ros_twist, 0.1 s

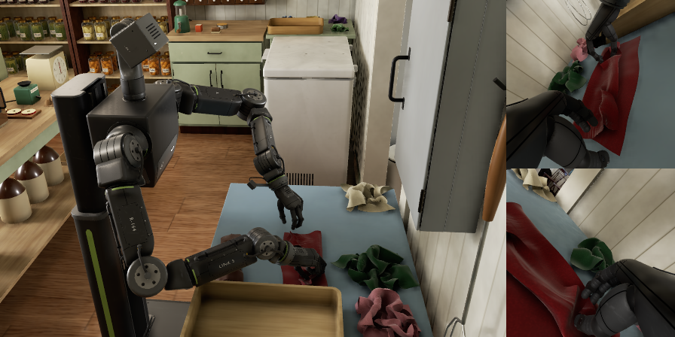R 561 -190 778, 26 10 -96, 90 34 28, 20, tips 13 23 104, 20 55 105, 6 56 105, -8 33 55, -18 33 50. L 486 18 801, 6 -5 -100, -75 66 -8, 33, tips 13 -17 104, 20 -62 105, 5 -63 105, -8 -34 55, -18 -33 50. Base. Camera 561 -1253 1675, -13 87 -47, 99 13 -3

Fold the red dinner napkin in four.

right_twist: {linear: {x: 0.000, y: 0.000, z: 0.000}, angular: {x: 0.00, y: 0.00, z: 0.00}}
right_gripper: {position: 0.020}
right_thumb: {thumb_x: 0.000, thumb_y: 0.000, thumb_z: 0.000}
right_index: {index_x: 0.000, index_y: 0.000, index_z: 0.000}
right_middle: {middle_x: 0.000, middle_y: 0.000, middle_z: 0.000}
right_ring: {ring_x: 0.000, ring_y: 0.000, ring_z: 0.000}
right_little: {little_x: 0.000, little_y: 0.000, little_z: 0.000}
left_twist: {linear: {x: 0.018, y: -0.065, z: 0.015}, angular: {x: -0.20, y: -0.21, z: -0.47}}
left_gripper: {position: 0.025}
left_thumb: {thumb_x: 0.000, thumb_y: -0.011, thumb_z: 0.002}
left_index: {index_x: 0.000, index_y: 0.010, index_z: -0.003}
left_middle: {middle_x: 0.000, middle_y: 0.000, middle_z: 0.000}
left_ring: {ring_x: 0.000, ring_y: 0.000, ring_z: 0.000}
left_little: {little_x: 0.000, little_y: 0.000, little_z: 0.000}
cmd_vel: {linear: {x: 0.000, y: 0.000}, angular: {z: 0.00}}
